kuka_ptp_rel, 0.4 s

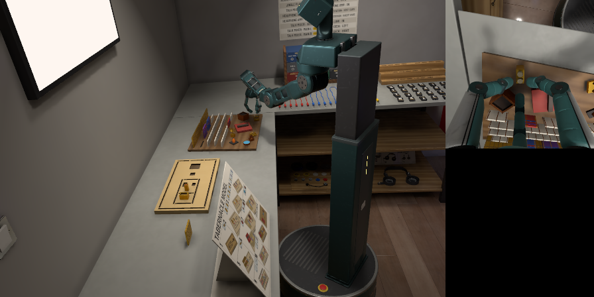R joints 23 54 54 -32 -84 -127, 607 -283 84, 0 1 -100, -19 98 1, 28, tips 0 -22 153, 19 11 152, -19 11 152. Torso joints 605. Base. Camera -633 1379 992, 60 -64 -48, -77 -63 -11

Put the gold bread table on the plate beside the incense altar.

PTP_REL {A1 0.15, A2 0.06, A3 -0.71, A4 0.10, A5 0.52, A6 0.44}
